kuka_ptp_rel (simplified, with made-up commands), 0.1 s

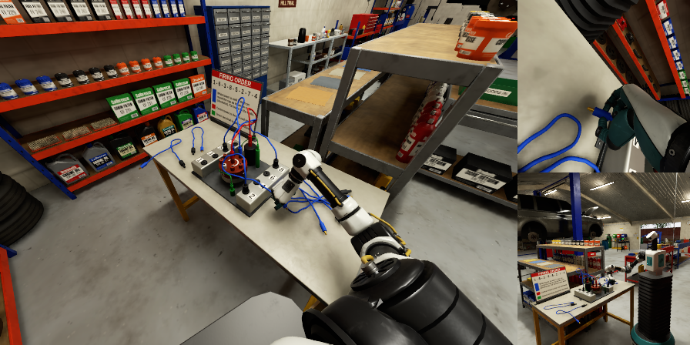R joints 13 43 100 78 -99 -98, 417 -356 47, 28 -2 -96, -30 95 -11, 3, tips 18 34 106, 18 59 108, 6 45 63, -10 41 57, -22 41 51. Torso joints 365. Base. Head -30 42. Camera 76 -47 652, 62 -37 -69, -50 -87 1

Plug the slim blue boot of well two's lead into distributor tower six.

PTP_REL {A1 0.11, A2 4.57, A3 0.77, A4 5.29, A5 1.20, A6 0.06}
GRIP(0.0)
